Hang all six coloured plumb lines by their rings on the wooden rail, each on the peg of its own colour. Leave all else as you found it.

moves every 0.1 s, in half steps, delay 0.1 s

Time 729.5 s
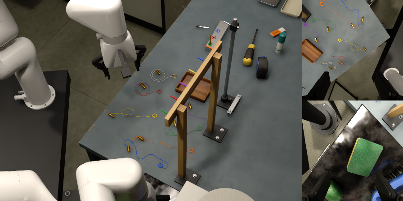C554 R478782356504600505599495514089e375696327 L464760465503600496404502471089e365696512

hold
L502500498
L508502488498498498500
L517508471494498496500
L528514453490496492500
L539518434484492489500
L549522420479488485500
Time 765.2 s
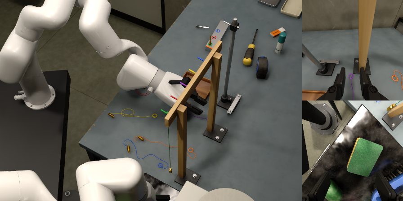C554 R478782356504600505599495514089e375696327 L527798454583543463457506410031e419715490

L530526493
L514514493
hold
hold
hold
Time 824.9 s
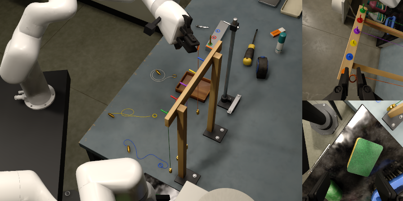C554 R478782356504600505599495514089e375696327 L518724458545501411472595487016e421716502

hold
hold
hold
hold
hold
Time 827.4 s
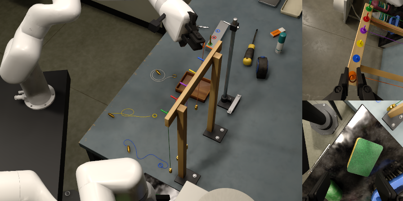C554 R478782356504600505599495514089e375696327 L522719455545501411472595487016e424719502

L516504489
L516504489
L514504491
L512504494
L508504496
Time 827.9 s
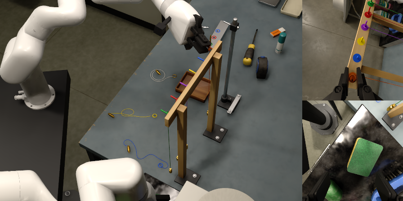C554 R478782356504600505599495514089e375696327 L526720453545501411472595487016e427722502

hold
hold
hold
hold
hold
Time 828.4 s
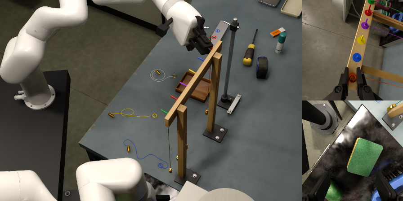C554 R478782356504600505599495514089e375696327 L527720452545501411472595487016e428723502

hold
hold
hold
hold
hold
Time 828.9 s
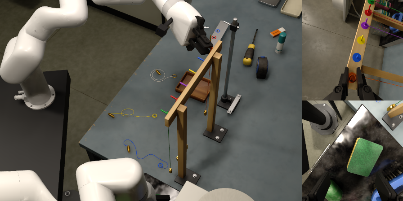C554 R478782356504600505599495514089e375696327 L527720452545501411472595487016e428723502

hold
hold
hold
L500500500500500500515
hold
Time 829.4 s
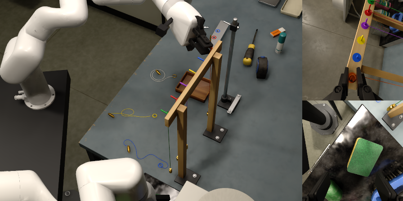C554 R478782356504600505599495514089e375696327 L527720452545501411472595487016e428723502

hold
hold
L498498502
L492496504
L480494513
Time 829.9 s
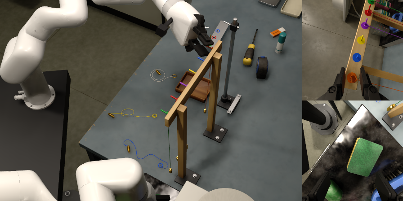C554 R478782356504600505599495514089e375696327 L527720452545501411472595487031e428723502

L465492521
L451492532e460456496
L441496536
L445502532
L469506519
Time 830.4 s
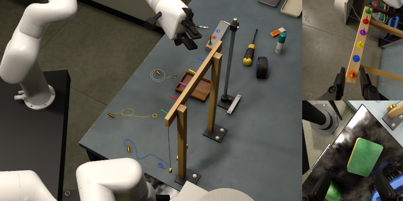C554 R478782356504600505599495514089e375696327 L517718458545500411472595487031e420714502

L488502506
hold
L500500500
hold
hold
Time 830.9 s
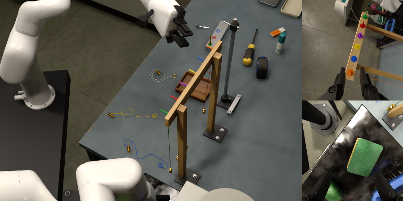C554 R478782356504600505599495514089e375696327 L513719460545501411472595487031e416712502

hold
hold
hold
hold
hold
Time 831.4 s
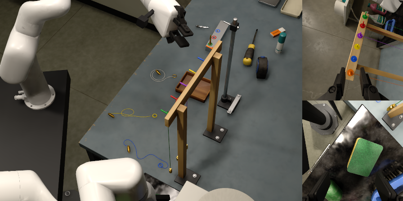C554 R478782356504600505599495514089e375696327 L513719460545501411472595487031e417712502

hold
hold
hold
hold
hold
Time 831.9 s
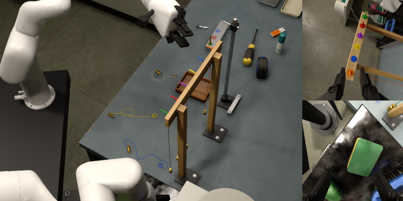C554 R478782356504600505599495514089e375696327 L513719460545501411472595487031e417712502

hold
hold
hold
hold
hold
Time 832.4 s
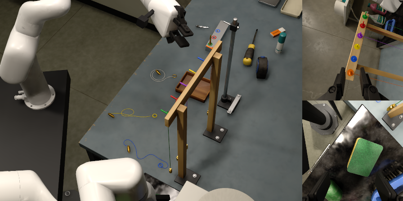C554 R478782356504600505599495514089e375696327 L513719460545501411472595487031e417712502

hold
hold
hold
hold
hold
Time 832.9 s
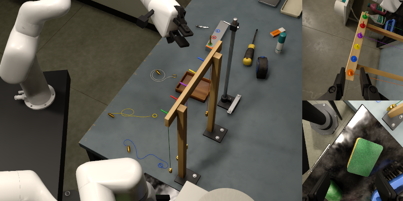C554 R478782356504600505599495514089e375696327 L513719460545501411472595487031e417712502

hold
hold
hold
hold
hold
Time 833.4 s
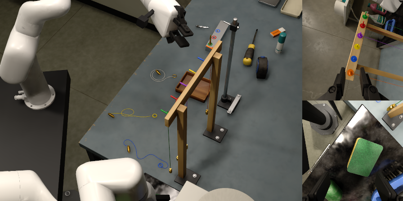C554 R478782356504600505599495514089e375696327 L513719460545501411472595487031e417712502

hold
hold
hold
hold
hold
